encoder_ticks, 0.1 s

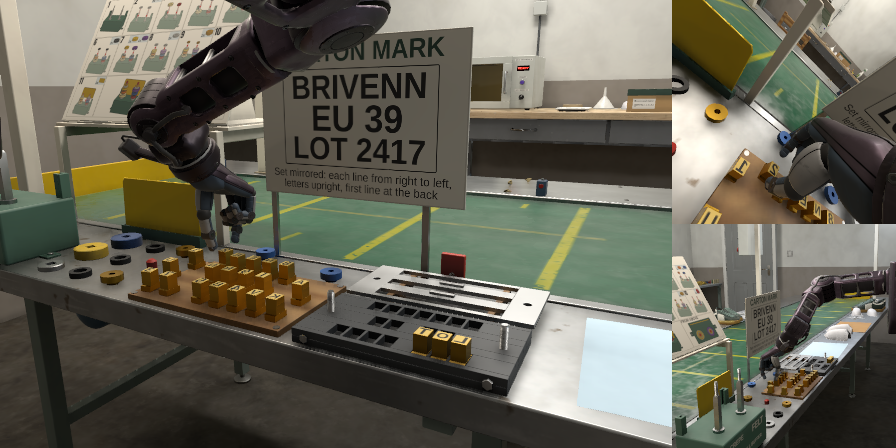R joints 86 -2 -113 88 -132 74 -72, 498 120 43, 0 0 -100, 100 -7 0, 18, tips 13 18 105, 13 61 106, 5 36 62, -8 34 55, -18 33 50. Torso joints 617. Base. Camera -54 -371 242, 84 48 -24, 49 -87 -1
3028,2026,757,3047,549,2894,1233,18,13,18,105,13,61,106,5,36,62,-8,34,55,-18,33,50,617,0,0,2048

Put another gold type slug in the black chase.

3008,2028,758,3038,529,2893,1231,13,13,23,105,13,55,106,5,37,62,-8,34,56,-17,33,50,618,0,0,2048
